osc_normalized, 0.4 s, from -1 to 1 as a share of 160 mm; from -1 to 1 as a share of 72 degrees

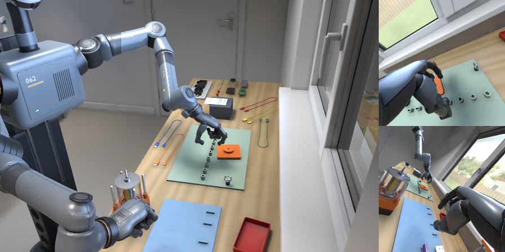R 694 -183 178, 4 49 -87, 8 86 50, 18, tips 17 23 123, 26 70 125, 6 44 75, -13 40 67. L 591 329 105, 8 -13 -99, -81 -58 1, 33, tips 17 -12 111, 27 -80 112, 6 -44 75, -13 -40 67. Base. Camera 1133 -595 797, -50 71 -49, 83 56 -3

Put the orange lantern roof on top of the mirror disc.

[0.000, 0.000, 0.000, 0.000, 0.000, 0.000, 0.63, 0.000, 0.000, 0.000, 0.000, 0.000, 0.000, 0.000, 0.000, 0.000, 0.000, 0.000, 0.000, 0.093, 0.533, -0.206, -0.032, -0.012, 0.196, 0.31, 0.000, 0.000, 0.000, 0.000, 0.000, 0.000, 0.000, 0.000, 0.000, 0.000, 0.000, 0.000, 0.000, 0.000, 0.000]
